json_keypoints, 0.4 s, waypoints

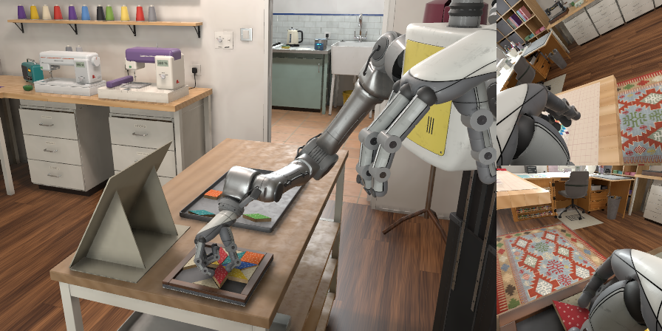R 575 0 33, -14 52 -84, 96 26 0, 15, tips 16 29 123, 18 72 124, 7 48 73, -11 45 65. L 404 541 481, 0 0 -100, -100 0 0, 104, tips 9 10 133, 25 -112 135, 7 -113 135, -11 -113 131. Base. Camera 645 952 651, -13 -93 -35, -99 14 0
{"right": {"points": [591.7, -62.2, 134.7, 558.3, -4.7, 33.3, 592.0, 4.5, 33.5], "thumb": [16.1, 28.8, 122.7], "index": [17.5, 72.1, 124.1], "middle": [6.9, 47.8, 72.8], "ring": [-10.8, 45.2, 65.0]}, "left": {"points": [404.6, 541.6, 601.1, 342.5, 541.3, 481.3, 466.2, 541.4, 481.0], "thumb": [8.8, 9.9, 133.1], "index": [24.9, -112.5, 134.8], "middle": [6.5, -112.6, 135.3], "ring": [-11.4, -113.2, 131.3]}, "base": [0.0, 0.0, 0.000]}

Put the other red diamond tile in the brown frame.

{"right": {"points": [591.8, -61.6, 131.2, 565.7, -2.1, 29.9, 585.0, 3.2, 29.9], "thumb": [16.6, 33.4, 121.2], "index": [18.2, 67.6, 122.4], "middle": [6.9, 47.5, 72.4], "ring": [-10.8, 45.2, 64.6]}, "left": {"points": [404.7, 541.2, 601.2, 342.5, 541.1, 481.4, 466.2, 541.1, 481.1]}}
